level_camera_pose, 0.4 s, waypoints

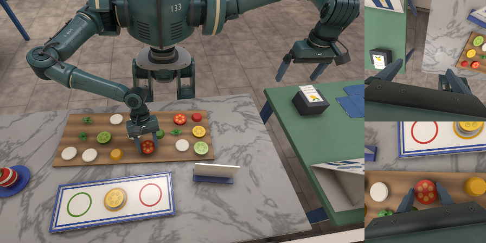R -115 684 361, 13 91 -40, -95 0 -30, 54. L 391 436 497, 0 100 0, -100 0 -6, 110. Base. Camera 1585, 2 82 58, 100 -3 0
R471671340513591460405500470054 L598609374500600500400500494110 B500500500

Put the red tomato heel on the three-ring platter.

R474666323513591460405500470053
